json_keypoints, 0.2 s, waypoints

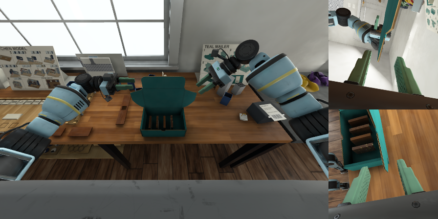R 584 -174 1023, 0 63 -78, 100 0 0, 46. L 588 155 1045, 0 -100 0, 100 0 0, 40. Base. Head 0 50. Camera 165 0 1360, 64 0 -77, 0 -100 0
{"right": {"points": [584.4, -250.1, 1115.9, 551.3, -174.3, 1022.9, 617.3, -174.3, 1022.8]}, "left": {"points": [588.1, 274.6, 1044.8, 617.7, 154.5, 1044.8, 557.9, 154.7, 1045.0]}, "base": [0.0, 0.0, 0.000], "head": [0.000, 0.873]}

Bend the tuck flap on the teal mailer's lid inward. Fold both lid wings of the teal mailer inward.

{"right": {"points": [583.4, -230.1, 1091.9, 551.3, -154.3, 998.5, 617.2, -154.2, 999.2]}, "left": {"points": [585.7, 233.6, 1044.9, 615.7, 113.6, 1045.1, 555.9, 113.6, 1044.6]}, "base": [0.0, 0.1, 0.000]}
